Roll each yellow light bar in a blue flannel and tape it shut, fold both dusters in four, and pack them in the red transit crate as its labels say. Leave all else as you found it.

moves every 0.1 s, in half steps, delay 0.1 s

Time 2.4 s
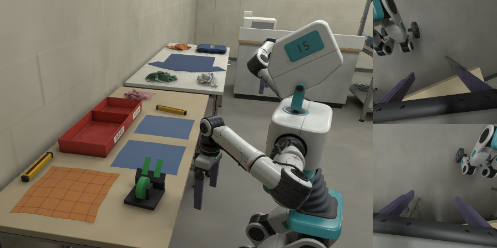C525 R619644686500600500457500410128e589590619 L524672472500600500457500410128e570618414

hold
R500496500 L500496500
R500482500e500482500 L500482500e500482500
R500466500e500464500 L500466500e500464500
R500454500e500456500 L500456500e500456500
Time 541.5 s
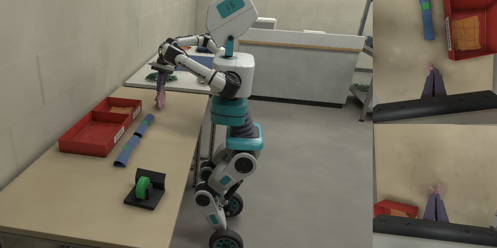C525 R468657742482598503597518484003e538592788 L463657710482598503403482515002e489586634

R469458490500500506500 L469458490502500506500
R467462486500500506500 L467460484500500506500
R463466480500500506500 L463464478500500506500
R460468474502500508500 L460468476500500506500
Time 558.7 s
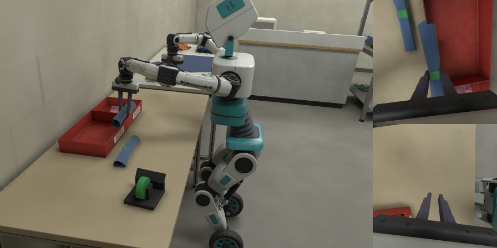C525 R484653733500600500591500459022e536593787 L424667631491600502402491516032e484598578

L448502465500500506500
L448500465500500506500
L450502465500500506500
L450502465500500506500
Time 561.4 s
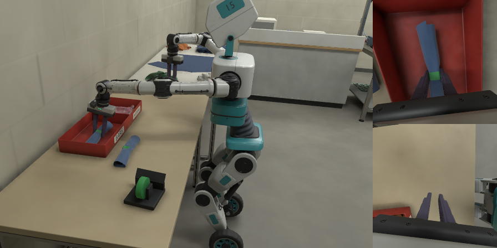C525 R484653733500600500591500459022e536592787 L396690614483598503403483516032e479614589

hold
hold
L500500502
L500502502
L500502500
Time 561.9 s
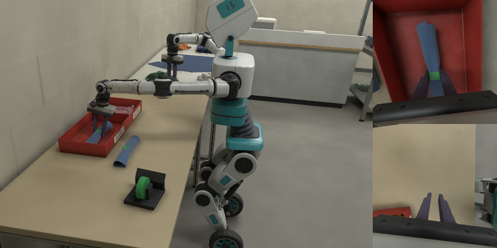C525 R484653733500600500591500459022e536592787 L396690614483598503403483516032e479614589

L500502500500500500510
L500500500500500500503
L500500500500500500520
hold
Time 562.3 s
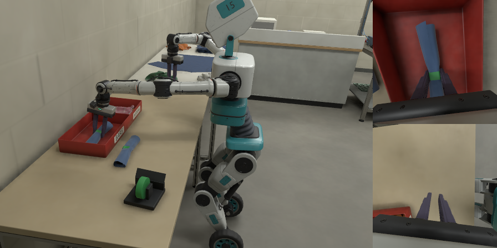C525 R484653733500600500591500459022e536592787 L396691614483598503403483516036e478615589

hold
hold
hold
hold
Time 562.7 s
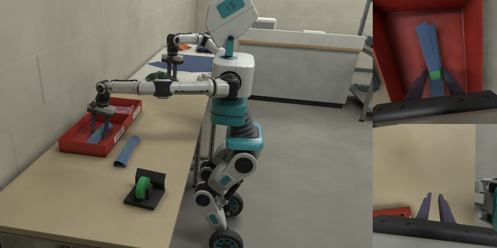C525 R484653733500600500591500459022e536592787 L396691614483598503403482516052e478615589

L502496500
L504482500
L506464498
L508456498
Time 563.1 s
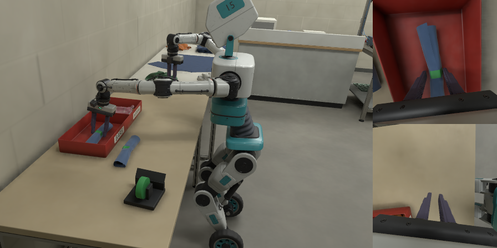C525 R484653733500600500591500459022e536592787 L396687614483598503403482515052e479612587

L508456498
L512456493500500498500
L515456489500500496500e507472486
L519456485500500496500e509468481
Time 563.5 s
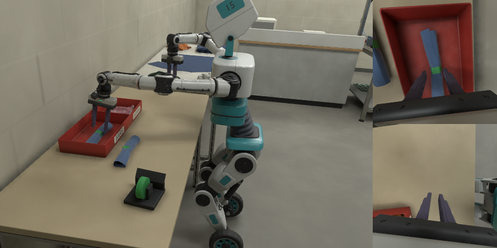C525 R484653733500600500591500459022e536592787 L399677612484599503403483516052e480607584

L521458481498500496500
L513474487
hold
hold
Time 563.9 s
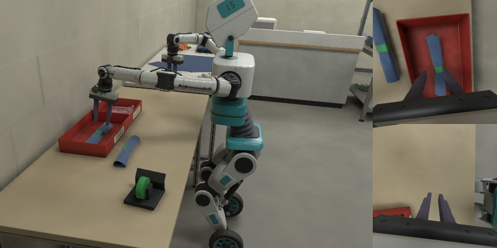C525 R484653733500600500591500459022e536592787 L402671609485599502402485516052e482603581

hold
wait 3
L500502500
hold
hold
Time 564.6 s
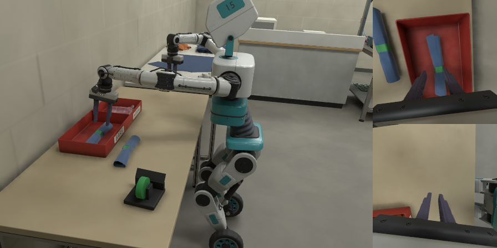C525 R484653733500600500591500459022e536592787 L402671609485599502402485516052e481603581

hold
L517490483500500498500
L536482466500500494500
L547484453500500494500
L553492449500500494503
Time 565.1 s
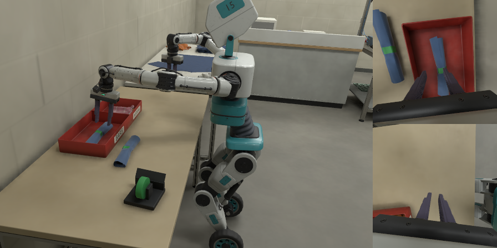C525 R484653733500600500591500459022e536592787 L407669605488599502402488516052e485601572

L557496446500500492500
L557498446500500492500e533492446
L555500447500500492500
L553502451500500492500
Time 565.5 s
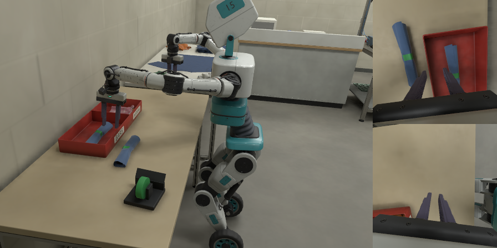C525 R484653733500600500591500459022e536592787 L419668593492600501402492516055e493600559

L551508455500500492500
L546516461500500494500
L540524467498500494500
L538530474
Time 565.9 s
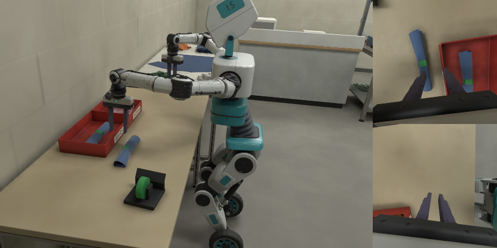C525 R484653733500600500591500459022e536592787 L430671583497600501401497516055e501603550

L539534476500500496500
L535532478500500496500
L519520487
L506506498
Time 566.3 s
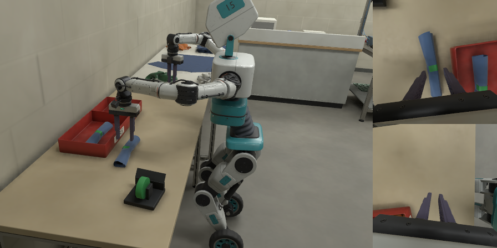C525 R484653733500600500591500459022e536592787 L438677578499600500401500516055e505605545

hold
hold
L490510503e491496509
L482522503e483496515
